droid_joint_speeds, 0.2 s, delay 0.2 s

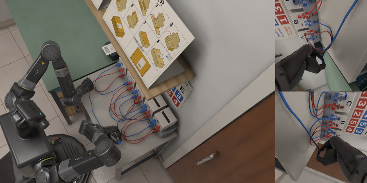R joints 130 13 -133 129 56 -98 82, 453 -191 71, 20 -81 -56, 97 25 -1, 7, tips 15 29 125, 16 57 126, 6 44 64, -10 42 58, -22 41 52. L joints 133 21 -141 134 49 -97 80, 452 249 72, 20 83 -53, -97 24 1, 5, tips 15 -33 124, 16 -62 125, 7 -45 63, -10 -43 57, -22 -41 51. Torso joints 183. Base. Camera 270 -489 1544, 27 32 -91, 86 -50 8

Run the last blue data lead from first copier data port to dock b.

[0.11, -0.04, 0.10, -0.04, -0.26, 0.39, -0.37, 1.00, 0.001, 0.016, -0.003, 0.005, -0.016, -0.006, 0.000, 0.000, -0.005, -0.002, 0.005, -0.005, 0.000, 0.000, 0.000, 0.00, 0.80, 0.14, 0.10, -0.65, 0.57, -0.96, 1.00, 0.003, -0.014, -0.003, 0.002, 0.014, -0.003, 0.000, 0.000, 0.000, 0.000, 0.000, 0.000, 0.000, 0.000, 0.000, -0.003, 0.000, 0.000, 0.00]
